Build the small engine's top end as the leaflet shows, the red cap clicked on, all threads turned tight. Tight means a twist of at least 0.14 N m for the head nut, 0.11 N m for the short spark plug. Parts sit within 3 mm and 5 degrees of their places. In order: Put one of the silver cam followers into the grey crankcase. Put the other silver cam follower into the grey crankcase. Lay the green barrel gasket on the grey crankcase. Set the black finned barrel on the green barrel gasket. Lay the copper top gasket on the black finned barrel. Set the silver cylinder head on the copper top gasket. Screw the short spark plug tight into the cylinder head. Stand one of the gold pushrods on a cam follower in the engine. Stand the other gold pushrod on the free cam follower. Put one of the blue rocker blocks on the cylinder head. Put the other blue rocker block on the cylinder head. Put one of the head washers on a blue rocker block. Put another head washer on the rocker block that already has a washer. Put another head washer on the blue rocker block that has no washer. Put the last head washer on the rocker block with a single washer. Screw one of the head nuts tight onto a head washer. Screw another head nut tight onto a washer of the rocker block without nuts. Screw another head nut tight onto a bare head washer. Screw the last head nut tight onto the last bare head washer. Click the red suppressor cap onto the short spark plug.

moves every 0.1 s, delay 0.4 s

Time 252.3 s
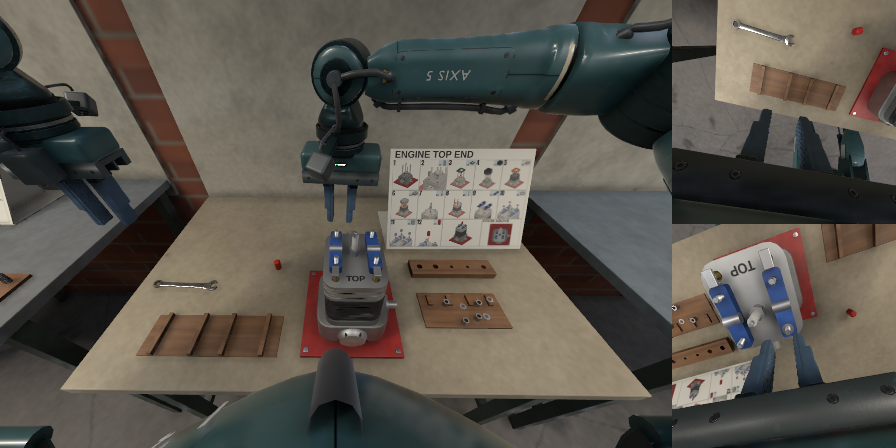C541 R505563326500600501401500513022e578507301 L418556315500600500600500501029e372531263 E500541

R550524496499518500500
R550526496500519499500
R549526495500519499500
R548526495500518499500
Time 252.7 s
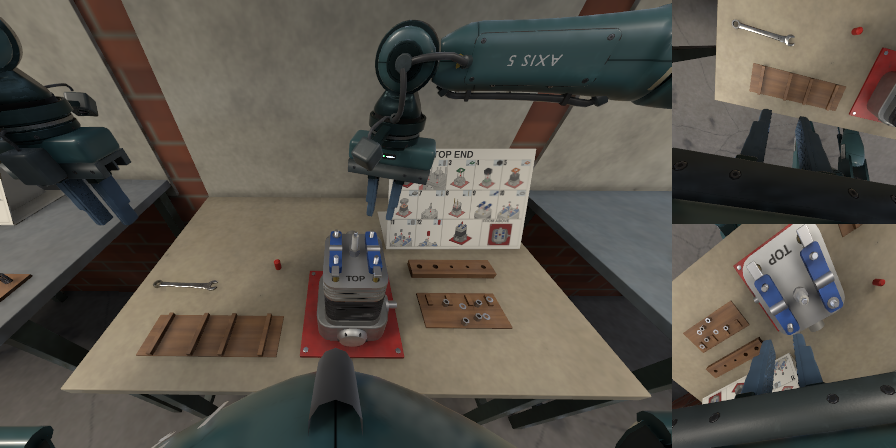C541 R525564324500600501407499538022e597509293 L418556315500600500600500501029e372531263 E500541

R548528496500518500503e531517473
R546531496500518500500e527516473
R543534496500518500500e524520475
R540538496499518499500
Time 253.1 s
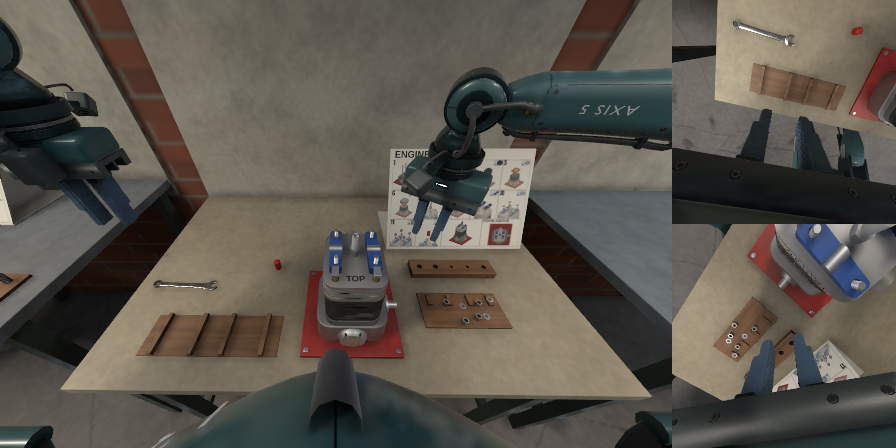C541 R546575323500600501421500562022e613516283 L418556315500600500600500501029e372531263 E500541

R536542497500516499500
R530546498500510499500
R525548498
R518550499
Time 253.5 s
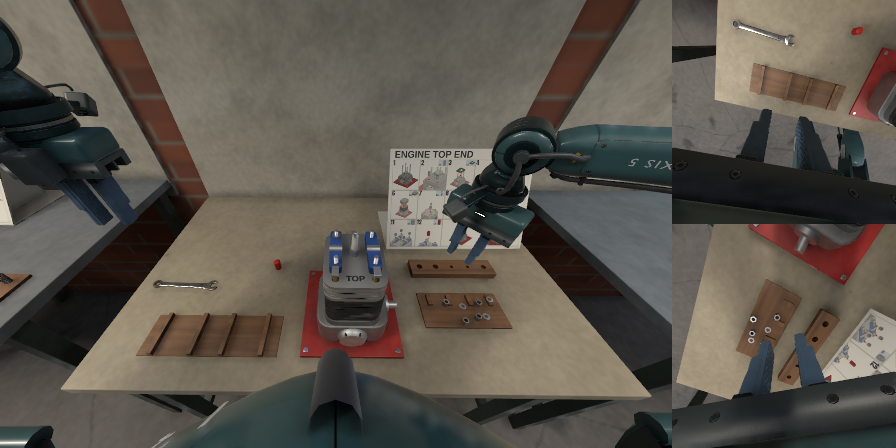C541 R565589321500600500441499580025e624525272 L418556315500600500600500501029e372531263 E500541

R512550499
R506542499
R503530500
R500515500
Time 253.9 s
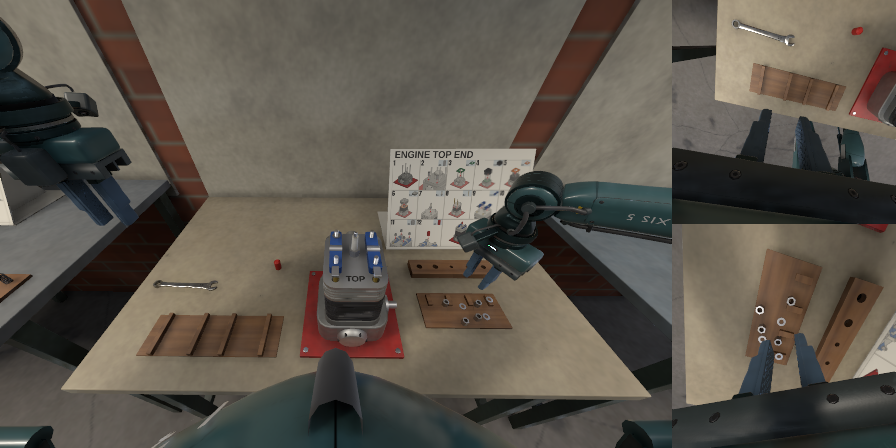C541 R577609320500600500451500587025e627533269 L418556315500600500600500501029e372531263 E500541

R500505500
hold
hold
R498507500500499500500
